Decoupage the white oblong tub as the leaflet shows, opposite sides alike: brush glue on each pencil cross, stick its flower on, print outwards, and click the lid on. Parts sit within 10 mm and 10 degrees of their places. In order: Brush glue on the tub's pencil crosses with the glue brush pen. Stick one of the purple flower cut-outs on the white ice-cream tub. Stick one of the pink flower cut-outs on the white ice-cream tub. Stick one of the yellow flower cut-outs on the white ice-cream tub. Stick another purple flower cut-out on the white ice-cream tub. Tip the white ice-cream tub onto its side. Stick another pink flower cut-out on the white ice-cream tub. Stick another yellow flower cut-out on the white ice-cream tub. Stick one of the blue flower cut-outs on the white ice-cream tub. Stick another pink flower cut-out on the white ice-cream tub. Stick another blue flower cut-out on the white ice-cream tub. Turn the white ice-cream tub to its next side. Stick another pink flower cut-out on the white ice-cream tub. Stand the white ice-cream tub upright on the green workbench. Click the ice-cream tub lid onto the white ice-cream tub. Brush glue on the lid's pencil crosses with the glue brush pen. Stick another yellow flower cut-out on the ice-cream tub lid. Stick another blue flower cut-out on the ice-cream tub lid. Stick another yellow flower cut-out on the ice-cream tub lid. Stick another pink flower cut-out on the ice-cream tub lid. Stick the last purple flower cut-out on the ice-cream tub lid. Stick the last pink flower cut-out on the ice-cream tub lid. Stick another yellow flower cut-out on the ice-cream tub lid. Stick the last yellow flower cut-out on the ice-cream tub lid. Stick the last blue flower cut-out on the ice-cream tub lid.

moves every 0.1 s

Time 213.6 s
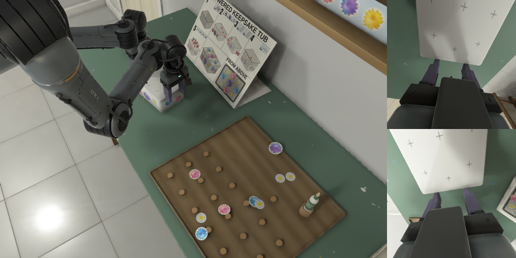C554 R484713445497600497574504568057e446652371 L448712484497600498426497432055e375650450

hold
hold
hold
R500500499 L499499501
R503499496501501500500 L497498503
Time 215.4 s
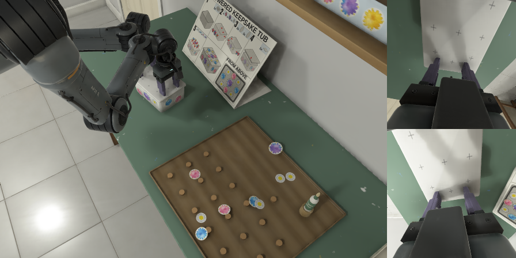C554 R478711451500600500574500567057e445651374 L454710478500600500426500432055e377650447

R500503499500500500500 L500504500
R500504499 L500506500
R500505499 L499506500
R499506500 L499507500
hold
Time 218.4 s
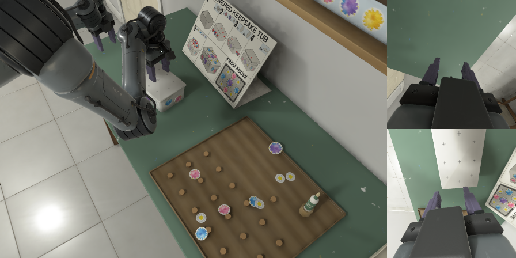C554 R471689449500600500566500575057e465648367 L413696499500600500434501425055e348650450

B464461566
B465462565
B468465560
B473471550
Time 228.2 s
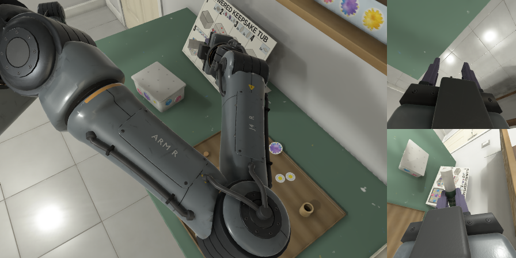C554 R511634420485546588527417548022e519596284 L386696471500600501457501410055e336650406

R480510534507515517500
R483512531507514516500
R483516532507514516500e486553523
R480519535506514517500
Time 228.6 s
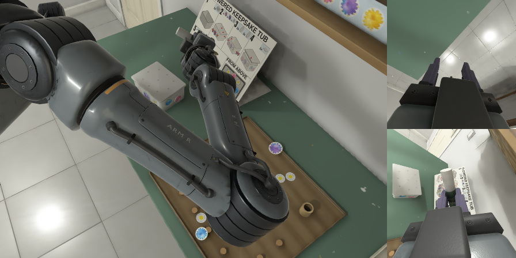C554 R503639432493536593553422534022e520608294 L386696471500600501457501410055e336650406

R476522539507515518500
R476527543508516520500
R474531544508517521500
R473532544507518520500
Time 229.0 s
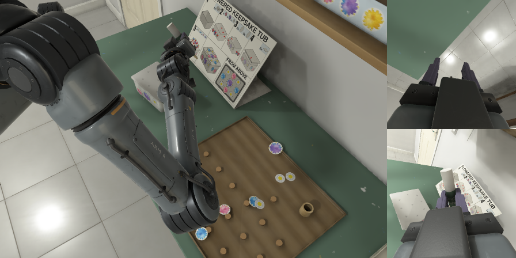C554 R491652451509525596582443508022e497639309 L386696471500600501457501410055e336650406

R473532545507518520500
R473533545508517521500
R473533544508517521500
R474533543507518520500
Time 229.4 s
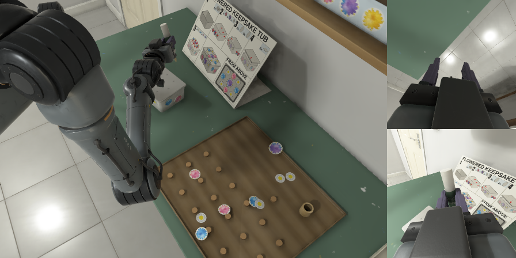C554 R481666468524521595593468483022e467653329 L386696471500600501457501410055e336650406

R475534541506517519500e447501555
R477537536506515517500e457494553
R483535526505511512500
R490530513502505506500
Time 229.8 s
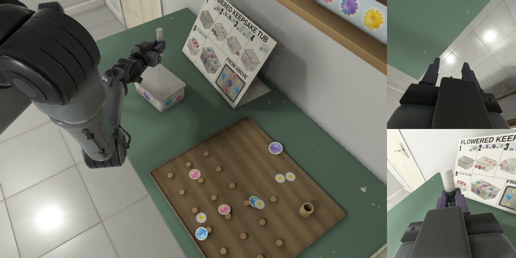C554 R470684485541521588591499458022e447652350 L386696471500600501457501410055e336650406

R497520505
R501508501
R500501501
hold
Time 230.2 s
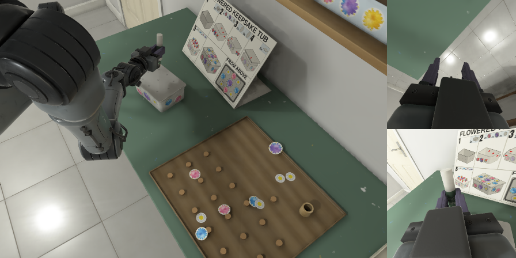C554 R469689486542522588590500457022e446651353 L386696471500600501457501410055e336650406

hold
R500502500
R500505500
R500507500
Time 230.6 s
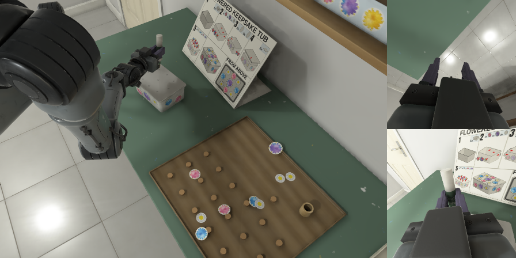C554 R469690486542522588590500457022e446651354 L386696471500600501457501410055e336650406

R500506500
R500503500
hold
hold
R499502500
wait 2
R499501500
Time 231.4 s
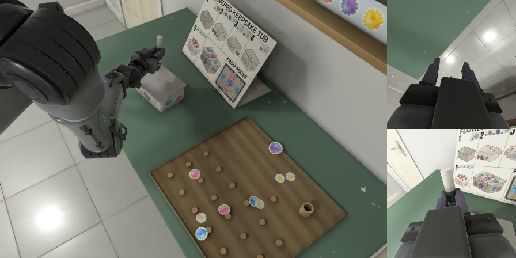C554 R469691486542522588590500457022e446651354 L386696471500600501457501410055e336650406

R498497499
R493493497
R479495493e495501494
R467500490e496500496
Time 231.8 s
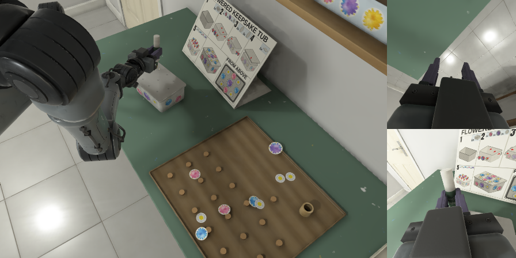C554 R464690485542522588590500457022e444651352 L386696471500600501457501410055e336650406

R476504492e500500500
R492506497e503500503
R501504501
R501501501
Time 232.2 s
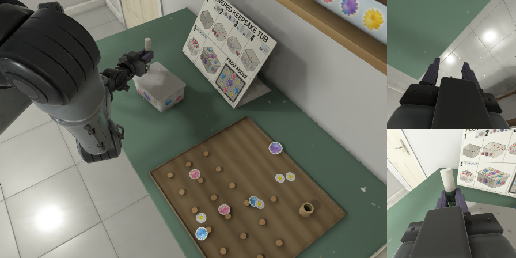C554 R458691483542522588590500457022e445651353 L386696471500600501457501410055e336650406

hold
R500501499
R500497497
R498493493
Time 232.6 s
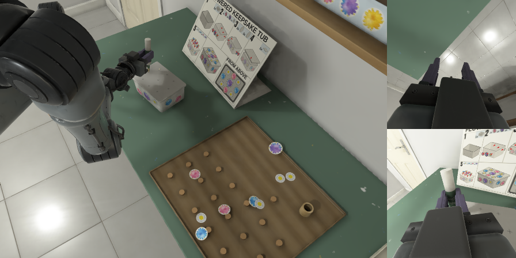C554 R458691482542522588590500457022e445651352 L386696471500600501457501410055e336650406

R491495480
R485500469
R489505476
R497506492
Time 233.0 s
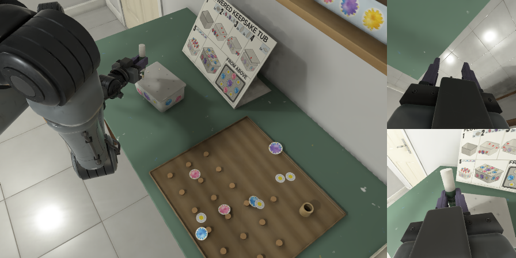C554 R453691472542522588590500457022e444653342 L386696471500600500457500410055e336650406

R500503502
hold
hold
R500501499
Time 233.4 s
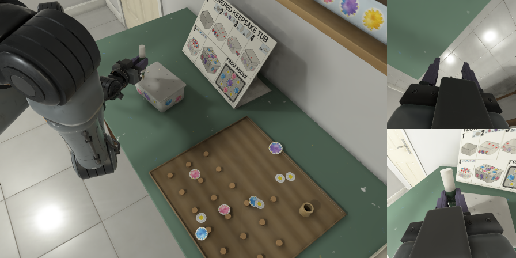C554 R453691473542522588590500457022e443653343 L386696471500600501457501410055e336650406

R501497498
R504493493
R514495481
R522500471
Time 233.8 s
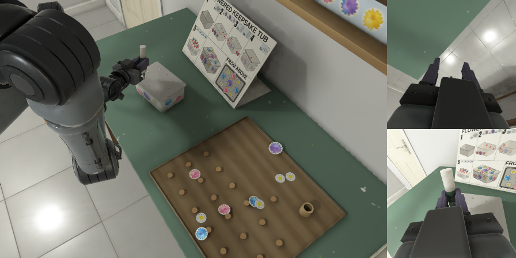C554 R456690469542522588590500457022e446654338 L386696471500600501457501410055e336650406

R516504479
R505506493
R499504502
hold
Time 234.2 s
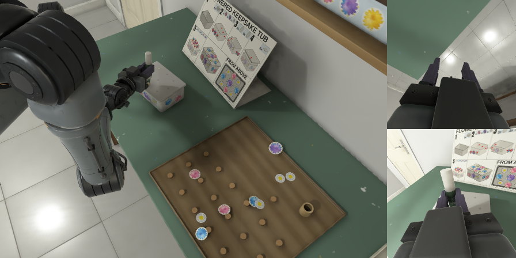C554 R460691463542522588590500457022e449654332 L386696471500600501457501410055e336650406

hold
R501500499
R502497501
R506493505
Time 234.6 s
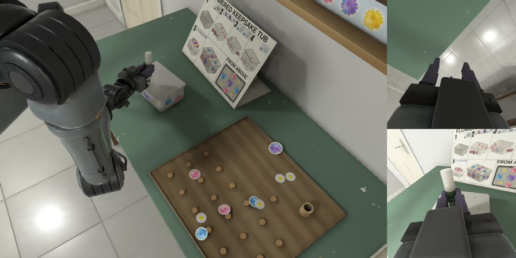C554 R460691463542522588590500457022e449654332 L386696471500600501457501410055e336650406

R518494516
R527500524
R519504518
R506506506
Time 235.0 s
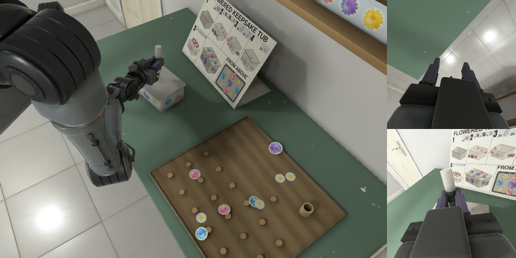C554 R469690471542522588590500457022e453654339 L387696471500600501457501410055e336650406

R498505499
hold
hold
R500500500
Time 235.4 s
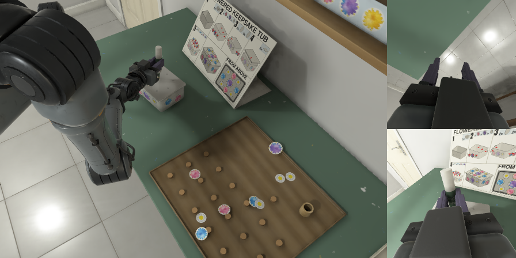C554 R469691471542522588590500457022e452654339 L386696471500600501457501410055e336650406

R501496501
R505493504e507500503
R518495515
R527500525
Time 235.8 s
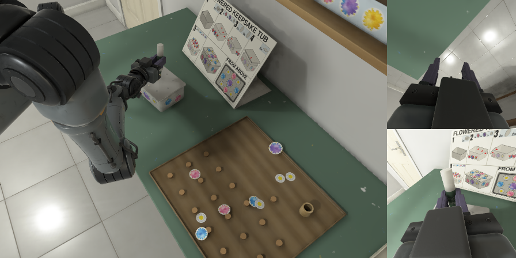C554 R472690474542522588590500457022e455654342 L386696471500600500457501410055e336650406

R519504519
R506506505
R499505498
R499502499
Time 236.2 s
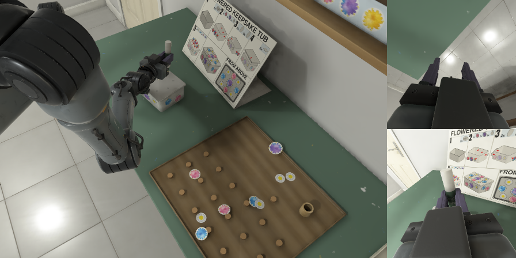C554 R477691479542522588590500457022e457653346 L386696471500600501457501410055e336650406

hold
R500500499
R501496497
R504493494
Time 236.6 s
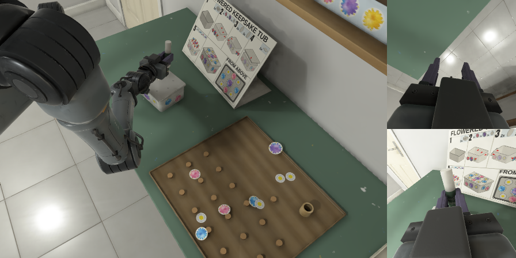C554 R477691478542522588590500457022e457653346 L386696471500600501457501410055e336650406

R514495481
R522500471
R516505478
R505506494
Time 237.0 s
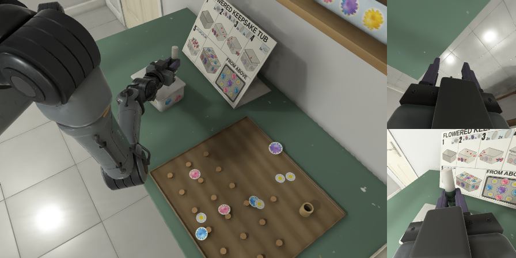C554 R484691469542522588590500457022e462654336 L387696471500600500457501410055e336650406

R499503502
R498501502
R500501499
R501500499
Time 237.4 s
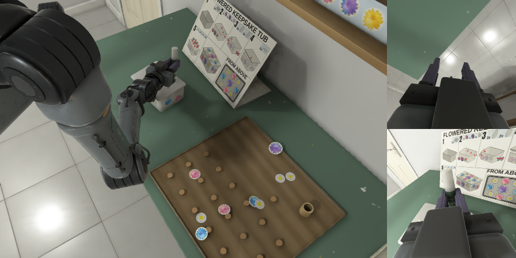C554 R484691469542522588590500457022e462654336 L386696471500600501457501410055e336650406

R500496497
R497492493
R491495480
R486501469
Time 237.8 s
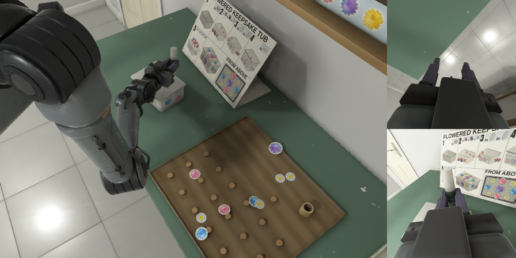C554 R482689465542522588590500457022e462654331 L386696471500600501457501410055e336650406

R489506476
R497506492
R500503502
hold
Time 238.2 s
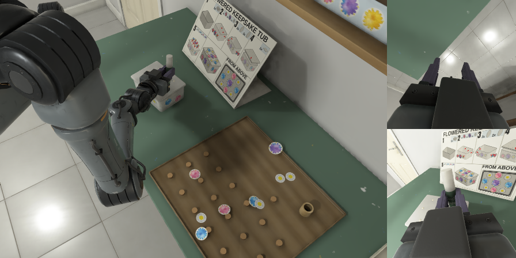C554 R479691459542522588590500457022e460654326 L386696471500600501457501410055e336650406

hold
R500500499
R499496499
R494492498
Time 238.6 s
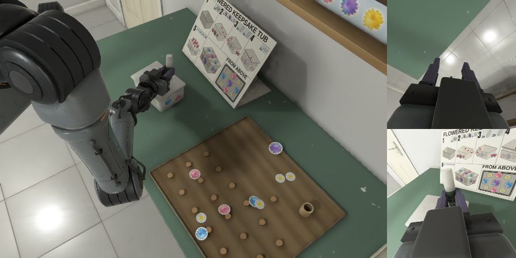C554 R479691459542522588590500457022e460654326 L386696471500600501457501410055e336650406

R479495493e492500495
R467501489e485500494
R475506492
R491506498
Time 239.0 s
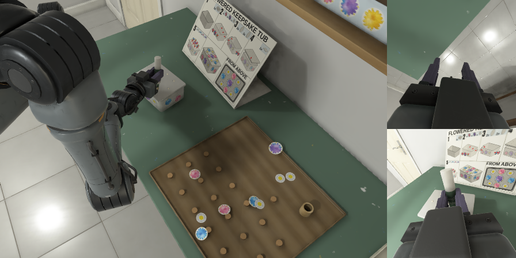C554 R469691455542522588590500457022e455654324 L386696471500600500457501410055e336650406

R501503501
hold
hold
hold
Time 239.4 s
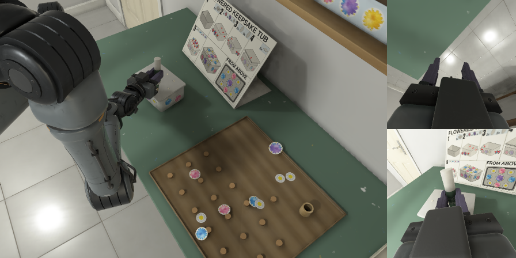C554 R469691456542522588590500457022e455654324 L386696471500600501457501410055e336650406

R499501500
hold
R500500499
R500495499
R502488499501501502500
R509480497503506510500
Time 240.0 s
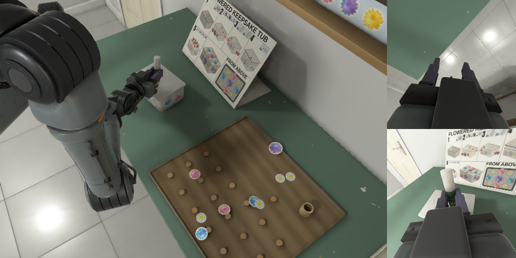C554 R469689455542522588590501457022e455654323 L386696471500600501457501410055e336650406

R520477494505511519500
R537483488507514525500
R553492483508516529500
R559497481509516530500
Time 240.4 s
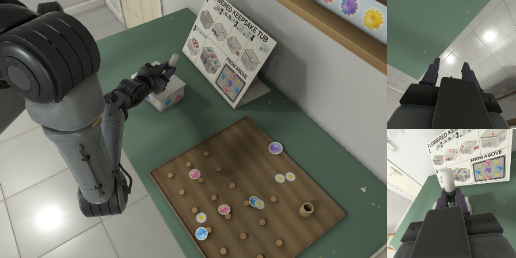C554 R485682450550531581572537441022e453653319 L386696471500600501457501410055e336650406

R559497481509516530500e509499491
R559497480508517530500e511499493
R559498479508517531500
R556499478508517531500
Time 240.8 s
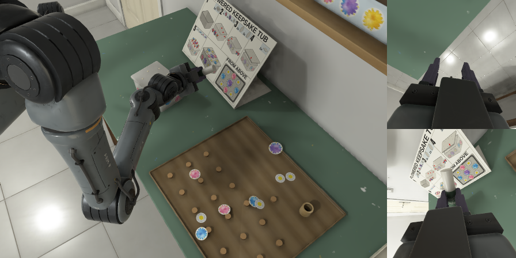C554 R508681442552543574536567435022e457653316 L386696471500600501457501410055e336650406

R555500475508517531500
R553501472509517531500
R551503467510517531500
R547505463512517529500
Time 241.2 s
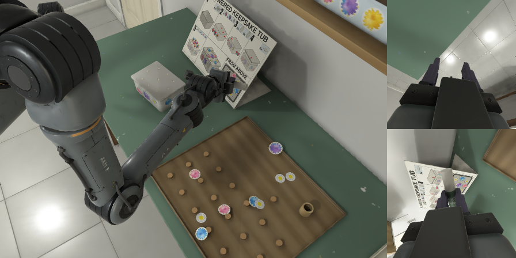C554 R535682428545559567476580445022e459653318 L386696471500600501457501410055e336650406

R544506460515517526500
R542505458522518520500e497500503
R541504455528520513500e489500496
R538505451530521509500
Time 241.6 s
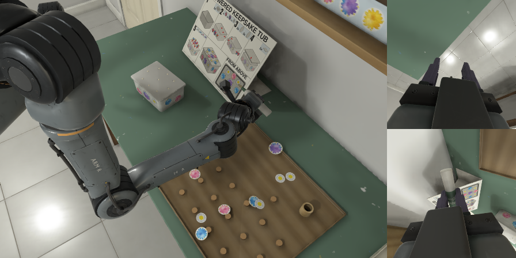C554 R555684410547550573440579484022e457654320 L386696471500600501457501410055e336650406

R534507449529520509500
R532508447528520508500
R530509446527519508500
R528510445526519508500
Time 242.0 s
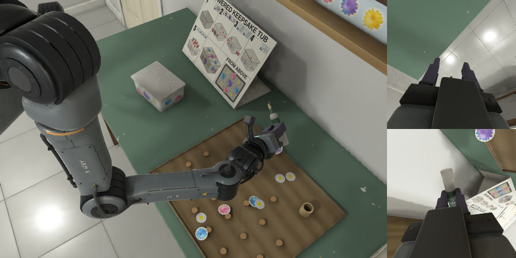C554 R569687386564525573433565536022e453654320 L386696471500600501457501410055e336650406

R527510443526519508500
R526510443526518508500
R526511442526518508500
R526512443525519508500
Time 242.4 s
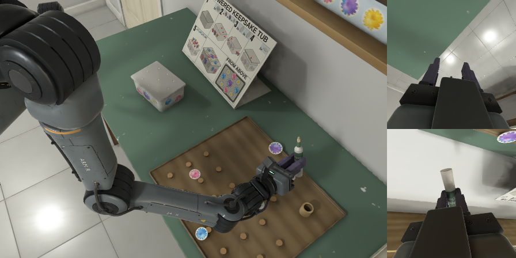C554 R581692360581507559443533575022e457654322 L386696471500600501457501410055e336650406

R525513445524518507500
R520516455520515506500e523499512
R514519467514511505500e525498512
R507520484508506503500e521497503
